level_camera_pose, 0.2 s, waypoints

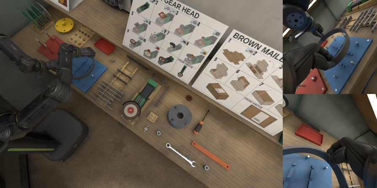R -333 901 608, 12 99 7, 83 -14 54, 0, tips 12 33 104, 19 43 105, 4 45 105, -9 36 47, -19 35 43. L -513 901 491, 12 99 7, -83 13 -54, 0, tips 14 -34 104, 20 -45 106, 7 -44 105, -9 -36 47, -19 -35 43. Base. Camera 1013, 2 94 34, 100 -2 0
R417725402512599507583486554000t500500500i500500500m500500500r500500500l500500500 L372725373512599507417513446000t500500500i500500500m500500500r500500500l500500500 B500500500

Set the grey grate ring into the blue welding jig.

R417726402512599507583486554000t506529484i497484492m500486492 L372726373512599507417513446000t504470484i495518492m497514492
